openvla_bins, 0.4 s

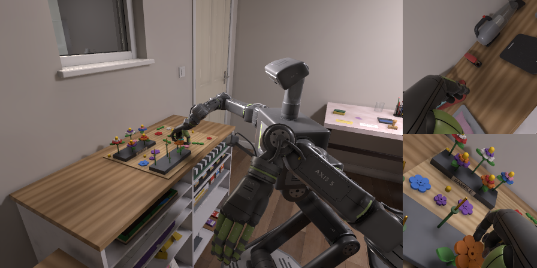R -110 54 1245, -4 92 39, -88 -21 42, 25, tips 16 20 106, 16 74 107, 6 45 63, -10 42 56, -22 41 51. L 72 218 508, -1 92 39, 70 -27 66, 96, tips 15 12 123, 21 -106 124, 4 -106 125, -13 -107 122, -28 -104 102. Base. Camera 637, 1 -92 -40

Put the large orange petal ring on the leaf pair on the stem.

128 132 129 128 128 128 26 128 128 128 128 128 128 128 128 128 128 128 128 128 128 128 128 128 128 128 128 128 255 128 128 128 128 128 128 128 128 128 128 128 128 128 128 128 128 128 128
